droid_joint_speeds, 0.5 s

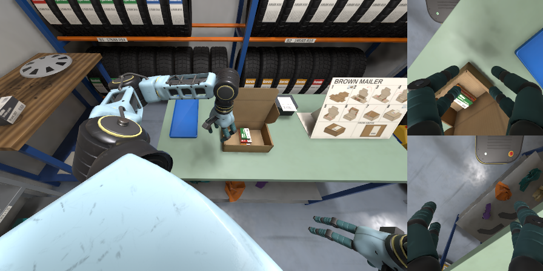R joints 41 67 -48 136 75 -99 -30, 340 -227 1029, 1 1 -100, -1 100 1, 112, tips 19 -66 131, 19 66 131, -19 66 131, -19 -66 131. L joints 49 65 -50 128 77 -101 -33, 376 241 1045, 1 0 -100, -1 100 0, 47, tips 18 31 131, 19 -31 131, -19 -31 131, -19 31 131. Torso joints 801. Base. Head 46 55. Camera 102 53 1490, 40 41 -82, 72 -70 0

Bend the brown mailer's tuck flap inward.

[0.00, 0.00, 0.00, 0.01, 0.00, 0.00, 0.01, 0.00, 0.000, 0.000, 0.000, 0.000, 0.000, 0.000, 0.000, 0.000, 0.000, 0.000, 0.000, 0.000, 0.00, 0.01, 0.00, 0.01, 0.00, 0.01, 0.00, 0.58, 0.000, 0.000, 0.000, 0.000, 0.000, 0.000, 0.000, 0.000, 0.000, 0.000, 0.000, 0.000, 0.000, 0.129, -0.148, 0.620, 0.00, 0.00]
